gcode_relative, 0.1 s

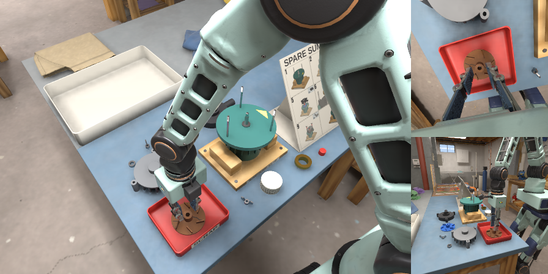R 381 189 60, 1 0 -100, 14 -99 0, 35. Base. Camera 65 292 724, 57 -30 -76, -50 -87 -3

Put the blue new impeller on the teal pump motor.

G91 G1 X9.7 Y-3.8 Z11.3 A0.0 B0.0 C-1.3 S38.9
